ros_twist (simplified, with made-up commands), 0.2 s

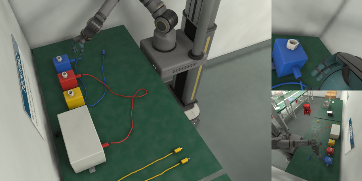R 555 -71 87, 19 12 -97, 52 -85 0, 24, tips 13 21 104, 18 58 105, 3 58 105. Base. Camera 653 960 940, -25 -59 -77, -92 40 -1

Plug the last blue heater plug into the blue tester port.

twist: {linear: {x: -0.039, y: -0.007, z: 0.003}, angular: {x: -0.01, y: 0.01, z: 1.02}}
gripper: {position: 0.024}
thumb: {thumb_x: 0.000, thumb_y: 0.000, thumb_z: 0.000}
index: {index_x: 0.000, index_y: 0.000, index_z: 0.000}
middle: {middle_x: 0.000, middle_y: 0.000, middle_z: 0.000}
cmd_vel: {linear: {x: 0.000, y: 0.000}, angular: {z: 0.00}}
